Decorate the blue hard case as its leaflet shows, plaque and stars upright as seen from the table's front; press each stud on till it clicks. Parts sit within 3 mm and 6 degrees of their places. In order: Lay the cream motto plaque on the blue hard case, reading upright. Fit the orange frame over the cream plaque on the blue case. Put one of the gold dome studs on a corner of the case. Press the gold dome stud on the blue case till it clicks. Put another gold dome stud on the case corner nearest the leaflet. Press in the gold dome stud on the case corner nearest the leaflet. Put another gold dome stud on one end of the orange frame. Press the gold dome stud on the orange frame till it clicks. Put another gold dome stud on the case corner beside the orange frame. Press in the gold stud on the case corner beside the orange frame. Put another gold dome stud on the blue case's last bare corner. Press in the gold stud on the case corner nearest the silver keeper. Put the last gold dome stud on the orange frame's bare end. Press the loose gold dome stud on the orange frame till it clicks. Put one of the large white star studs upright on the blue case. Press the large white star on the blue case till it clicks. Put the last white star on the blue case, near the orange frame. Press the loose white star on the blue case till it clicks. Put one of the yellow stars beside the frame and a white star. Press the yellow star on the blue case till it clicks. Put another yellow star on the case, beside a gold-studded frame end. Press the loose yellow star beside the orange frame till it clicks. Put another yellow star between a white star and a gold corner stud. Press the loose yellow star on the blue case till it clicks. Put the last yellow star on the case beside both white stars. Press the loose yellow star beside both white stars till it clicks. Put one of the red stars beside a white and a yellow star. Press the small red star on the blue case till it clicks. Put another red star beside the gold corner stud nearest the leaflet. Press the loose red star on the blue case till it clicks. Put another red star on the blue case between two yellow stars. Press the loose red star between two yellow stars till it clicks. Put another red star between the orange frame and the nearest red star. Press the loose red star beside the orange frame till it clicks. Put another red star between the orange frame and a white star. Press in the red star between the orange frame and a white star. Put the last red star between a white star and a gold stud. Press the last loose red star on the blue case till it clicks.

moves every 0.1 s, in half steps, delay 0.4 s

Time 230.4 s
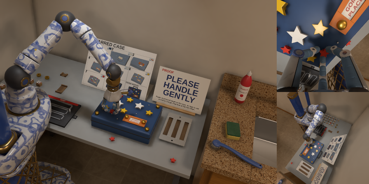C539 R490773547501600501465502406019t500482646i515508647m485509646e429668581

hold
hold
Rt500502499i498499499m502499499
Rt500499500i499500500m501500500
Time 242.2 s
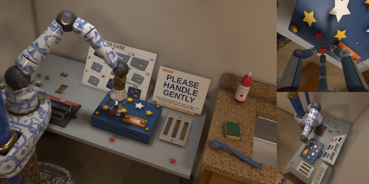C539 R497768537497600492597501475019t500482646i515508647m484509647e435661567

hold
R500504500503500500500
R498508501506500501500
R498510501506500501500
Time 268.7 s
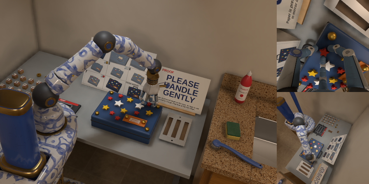C539 R541775569502600503467503406032t500476647i521512647m479512647e478667540

R481494514
R484504515
R490510507
R497514502
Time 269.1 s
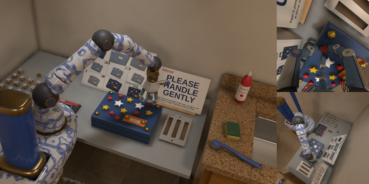C539 R540771570502600503467504406032t500476647i521512647m479512647e476665540

R502516499
R503520498m500500499
R502520499i502501501
hold
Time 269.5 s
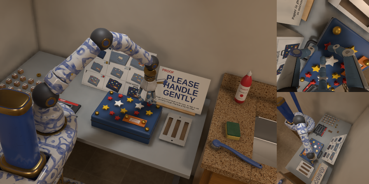C539 R537773572502600503467503406032t500476647i521512647m479512647e475665541

Ri505502504
Ri506502504
Ri507503505
R498496497t500494500i514506505m495503500e504496489
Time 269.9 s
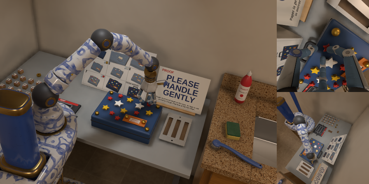C539 R538774571503600502467503406030t500476647i517511644m479512646e475666541

R498466491t500489500i521510505m490506500e494480479
R495434471t500484500i527515502m486508500e480458470
R483410445498500501500t500483500i516510499m484509500e466440458
R474404427497500502500t500487500i507505498m488507500
R473404418496500505500m492505500
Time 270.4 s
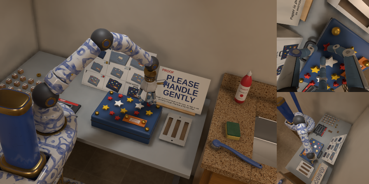C539 R537772571503600502467503406038t500473647i524513647m477513646e475665541

R474412422496500505500i499500499
R476426433
R480444447497500502500
R487460462
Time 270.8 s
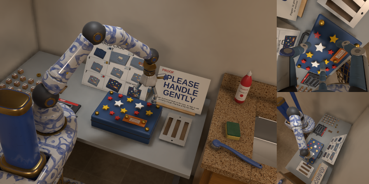C539 R533753559502600502467502406077t500454647i543524647m461522647e468653532

R493476478
R498490491
hold
R500500500
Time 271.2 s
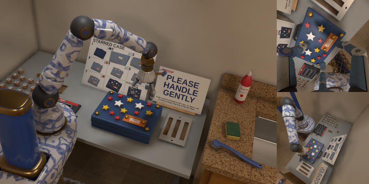C539 R528738545501600501467501406080t500453647i542524647m459524647e458643523

hold
hold
hold
hold
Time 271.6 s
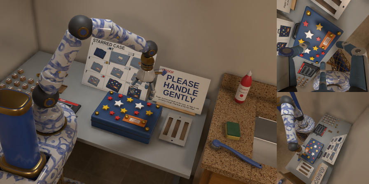C539 R528736543500600500467500406080t500453647i542524647m458524647e456642521

hold
hold
hold
hold
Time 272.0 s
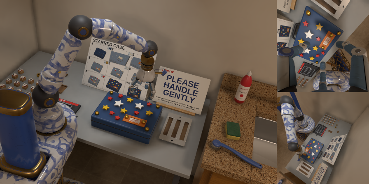C539 R528736543500600500467500406080t500453647i542524647m458524647e456642521

hold
hold
hold
hold
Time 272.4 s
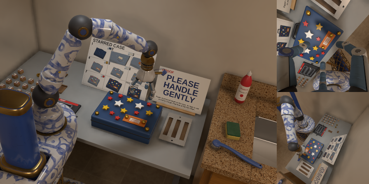C539 R528736543500600500467500406080t500453647i542524647m458524647e456642521

done
